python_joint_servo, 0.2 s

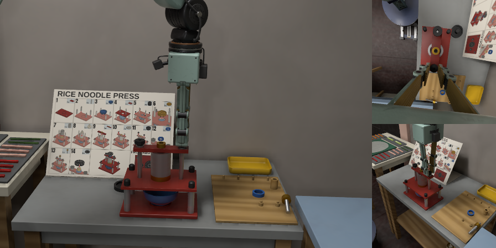R joints -14 27 107 0 46 42, 709 176 983, 0 0 -100, 46 89 0, 28. Torso joints 26. Camera 194 -965 1406, 40 87 -30, 91 -41 3
arm.servo_j([-0.253, 0.464, 1.873, 0.003, 0.806, 0.730])
arm.gripper.move(0.028)
torso.move(0.026)

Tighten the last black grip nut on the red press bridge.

arm.servo_j([-0.253, 0.464, 1.873, 0.003, 0.805, 1.080])
arm.gripper.move(0.016)
